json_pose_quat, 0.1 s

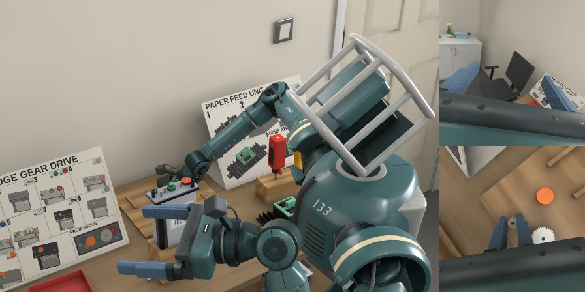R 436 -488 39, 50 1 -87, 2 -100 0, 17. L 474 295 598, 95 -30 -11, -30 -95 7, 110. Base. Camera 430 1009 1184, -9 -85 -52, -99 11 0
{"right": {"position": [0.436, -0.488, 0.039], "rotation": [0.002, -0.966, -0.008, -0.258], "gripper": 0.017}, "left": {"position": [0.474, 0.295, 0.598], "rotation": [0.124, 0.740, -0.091, 0.654], "gripper": 0.110}, "base": [0.000, 0.000, 0.000]}

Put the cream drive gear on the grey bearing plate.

{"right": {"position": [0.436, -0.489, 0.039], "rotation": [0.001, -0.966, -0.009, -0.258], "gripper": 0.000}}
